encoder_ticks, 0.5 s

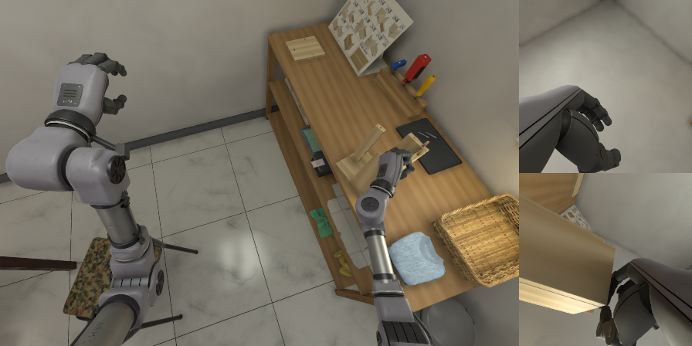R joints 1 15 80 -98 -37 38, 544 -464 1057, 30 -95 -6, 92 27 27, 0, tips 15 37 108, 21 54 109, 5 45 65, -12 42 57, -28 40 52. L joints 23 8 131 5 -69 0, 581 294 1317, 74 4 -67, -67 9 -73, 36, tips 15 -21 124, 23 -73 125, 5 -72 125, -13 -73 122, -33 -73 109. Torso joints 585. Base. Head 0 66. Camera 220 0 1675, 41 0 -91, 0 -100 0
2059,2219,2956,933,1623,2485,0,15,37,108,21,54,109,5,45,65,-12,42,57,-28,40,52,2307,2145,3535,2110,1268,2046,36,15,-21,124,23,-73,125,5,-72,125,-13,-73,122,-33,-73,109,585,0,0,2048,2048,2798

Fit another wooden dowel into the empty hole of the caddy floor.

2058,2217,2949,923,1621,2497,0,16,40,107,22,50,106,5,45,65,-12,42,58,-27,40,52,2307,2145,3535,2111,1268,2046,36,15,-21,125,23,-72,125,5,-73,125,-13,-73,122,-34,-73,109,585,0,0,2048,2047,2798
